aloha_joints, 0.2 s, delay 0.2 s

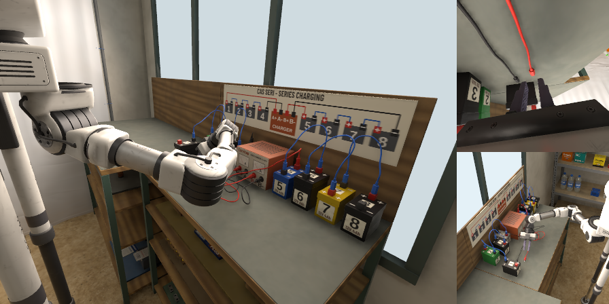R joints 58 77 -89 109 115 -69 122, 679 123 63, -15 68 -72, -98 -21 0, 21. Torso joints 654. Base. Camera 236 -636 410, 59 74 -33, 79 -61 4
[1.020, 1.348, -1.546, 1.902, 2.001, -1.208, 2.137, 0.20, 0.654, 0.000, 0.000, 0.000]

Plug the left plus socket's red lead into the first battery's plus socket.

[1.027, 1.328, -1.560, 1.914, 1.985, -1.177, 2.156, 0.19, 0.654, 0.000, 0.000, 0.000]
